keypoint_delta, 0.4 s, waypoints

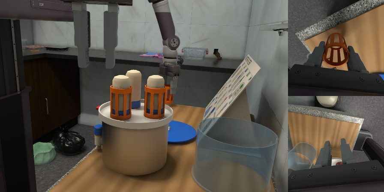R -64 46 352, 0 100 -1, -100 0 -4, 26. L 126 287 1152, 0 100 0, 61 0 -79, 54. Base. Camera 375, 1 27 96, 100 -4 0

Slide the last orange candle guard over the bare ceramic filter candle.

R500500500500500500500500500 L481436441498501505502500497 B500500500
